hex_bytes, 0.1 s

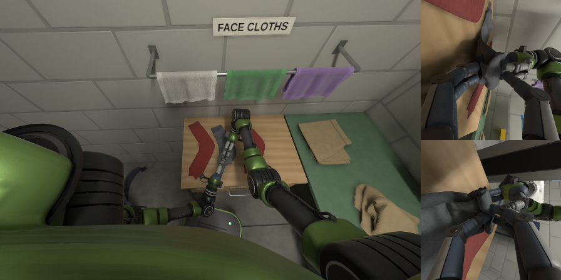R 83 756 331, -38 48 -79, -21 -88 -43, 0, tips 0 -8 144, 12 5 147, -12 7 147. L 66 774 296, 39 17 90, 7 -98 16, 40, tips 0 30 146, 12 -28 147, -12 -28 147. Base. Head 14 60. Camera 1637, 0 87 50, 100 0 0

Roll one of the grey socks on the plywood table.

800800800800800800FFF800800800800800800800800800800800800800800800AD7800800800800800800800800800800800800800800
